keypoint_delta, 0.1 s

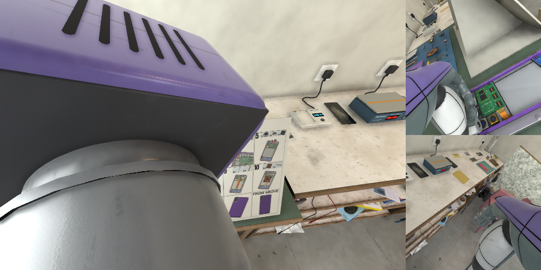R 300 132 19, 0 100 0, 94 0 34, 96, tips 15 -12 123, 21 106 124, 4 106 125, -13 107 122. L -295 521 272, 2 100 -7, -99 1 -16, 0, tips 17 -38 105, 19 -55 106, 6 -43 73, -10 -40 65. Base. Head 70 50. Camera 1398, 0 76 65, 100 0 0

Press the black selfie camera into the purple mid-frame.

R500500500 L499501501506500496506500495t500501500i500500501m500500501r500500501 B500500500
